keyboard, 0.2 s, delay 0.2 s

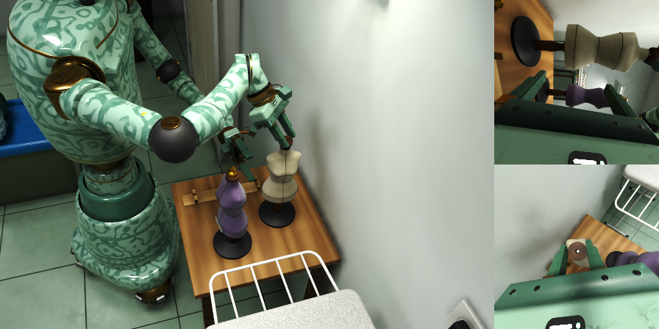R 124 766 799, 53 80 -28, -46 -1 -89, 34. L 31 958 871, 47 6 -88, -11 -99 -13, 110. Base. Camera 1093, 2 74 68, 100 -3 0

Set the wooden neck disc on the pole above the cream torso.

R> f8 x10
